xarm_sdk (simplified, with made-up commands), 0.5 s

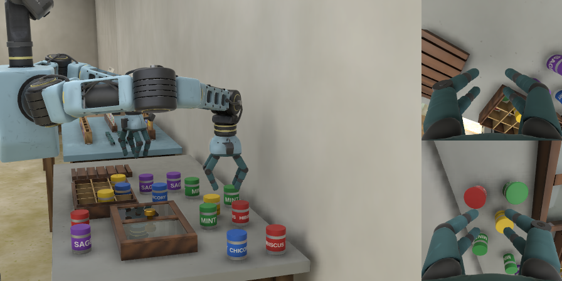R 508 -288 106, 0 1 -100, -93 36 1, 42, tips 18 -29 131, 19 29 131, -19 29 131, -19 -29 131. L 438 216 106, 0 0 -100, 31 -95 0, 42, tips 19 30 131, 19 -29 131, -19 -29 131, -19 29 131. Base. Camera -191 -1530 502, 46 87 -19, 88 -47 -1
right.set_servo_cartesian([507.9, -288.4, 106.0, 179.5, 0.5, -110.8])
right.set_gripper_position(322)
right.move_thumb(18.5, -29.2, 131.0)
right.move_index(18.6, 29.2, 130.7)
right.move_middle(-18.6, 29.2, 130.7)
right.move_ring(-18.6, -29.4, 130.9)
left.set_servo_cartesian([437.8, 216.1, 105.7, 180.0, -0.2, 17.9])
left.set_gripper_position(322)
left.move_thumb(18.8, 29.7, 131.4)
left.move_index(18.6, -28.8, 130.8)
left.move_middle(-18.6, -29.1, 131.2)
left.move_ring(-18.6, 28.6, 130.9)
base.move(0.0, 0.0, 0.0)

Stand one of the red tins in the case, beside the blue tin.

right.set_servo_cartesian([528.6, -332.6, 84.3, 179.7, 0.0, -111.9])
right.set_gripper_position(325)
right.move_thumb(18.7, -29.4, 130.9)
right.move_index(18.6, 29.1, 130.7)
right.move_middle(-18.6, 29.0, 130.8)
right.move_ring(-18.6, -29.8, 130.9)
left.set_servo_cartesian([438.0, 216.0, 105.5, 180.0, -0.2, 17.9])
left.set_gripper_position(324)
left.move_thumb(18.8, 29.7, 131.5)
left.move_index(18.6, -29.5, 130.4)
left.move_middle(-18.6, -29.6, 131.0)
left.move_ring(-18.6, 29.8, 130.6)
